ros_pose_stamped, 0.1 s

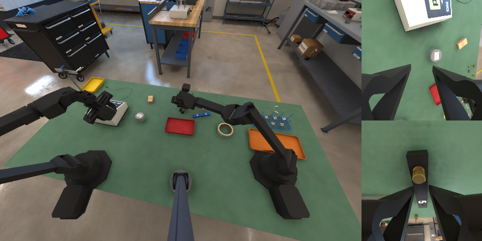R 484 -25 865, 43 -11 -89, 27 96 1, 24. L 286 340 1029, 30 -17 -94, 80 -49 35, 36. Head 0 55. Camera -88 0 1508, 57 0 -82, 0 -100 0
right_pose: {position: {x: 0.4841, y: -0.0250, z: 0.8652}, orientation: {x: 0.134, y: 0.964, z: -0.026, w: 0.229}}
right_gripper: {position: 0.0239}
left_pose: {position: {x: 0.2862, y: 0.3404, z: 1.0289}, orientation: {x: 0.859, y: 0.481, z: 0.092, w: 0.151}}
left_gripper: {position: 0.0362}
head: {pan: 0.000, tilt: 0.960}

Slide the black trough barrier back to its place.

right_pose: {position: {x: 0.4835, y: -0.0225, z: 0.8654}, orientation: {x: 0.133, y: 0.964, z: -0.024, w: 0.230}}
right_gripper: {position: 0.0415}
left_pose: {position: {x: 0.2862, y: 0.3404, z: 1.0289}, orientation: {x: 0.859, y: 0.481, z: 0.092, w: 0.150}}
left_gripper: {position: 0.0359}
